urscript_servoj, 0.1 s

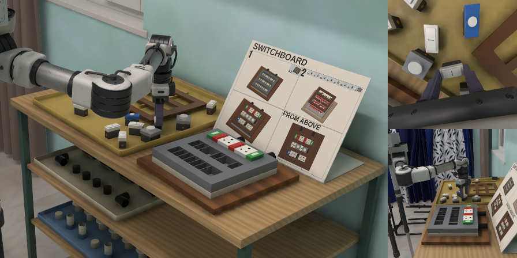R joints 77 83 -89 111 84 -94 73, 673 -167 48, 0 0 -100, 63 78 0, 43. Torso joints 633. Base. Camera -545 -1455 818, 66 62 -41, 70 -71 5
servoj([1.3414, 1.4517, -1.5472, 1.9398, 1.4710, -1.6331, 1.2766])
rq_move(155)
set_torso([0.633])
set_base([0.000, 0.000, 0.0000])

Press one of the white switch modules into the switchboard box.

servoj([1.3383, 1.4898, -1.5072, 1.9420, 1.5210, -1.6569, 1.2775])
rq_move(178)
set_torso([0.634])
set_base([0.000, 0.000, -0.0001])
